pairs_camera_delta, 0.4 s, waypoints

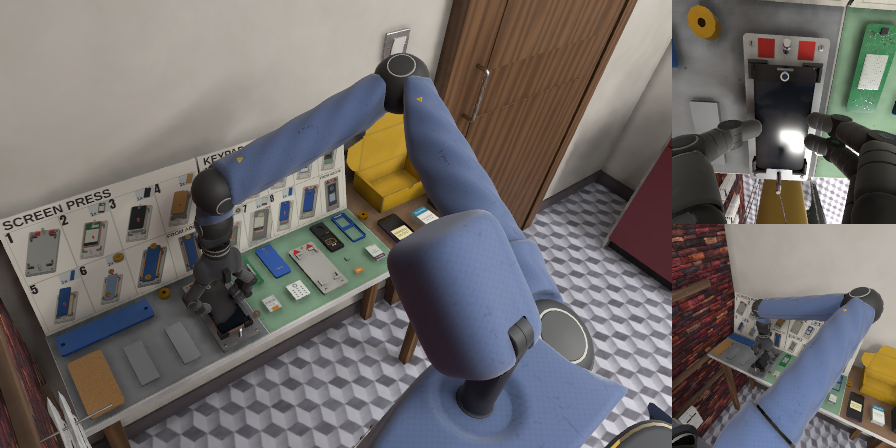R -272 186 1260, -9 72 69, 80 -35 48, 54, tips 0 -39 166, 15 37 165, -15 37 165. Base. Camera 1057, 9 -72 -69

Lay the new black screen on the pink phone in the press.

position x=+0 y=+2 z=+1 rotation rx=+0.2 ry=+0.2 rz=+0.6 grip=-14 thumb thumb_x=+0 thumb_y=+4 thumb_z=-1 index index_x=+0 index_y=-3 index_z=-1 middle middle_x=+0 middle_y=-3 middle_z=-1 | base forward=+0 left=+0 turn_left=+0.0
